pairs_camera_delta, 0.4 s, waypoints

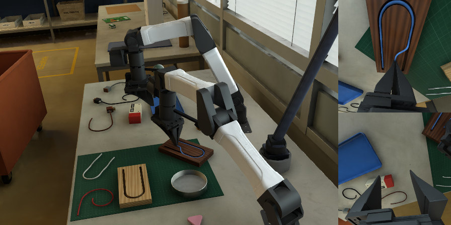R -63 -52 1307, 9 90 43, -3 43 -90, 75. L 24 107 1183, -2 85 53, -70 37 -61, 2. Camera 678, -6 -88 -46

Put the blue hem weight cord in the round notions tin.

L: position x=-6 y=-131 z=-68 rotation rx=+16.5 ry=-6.2 rz=+7.5 grip=-2
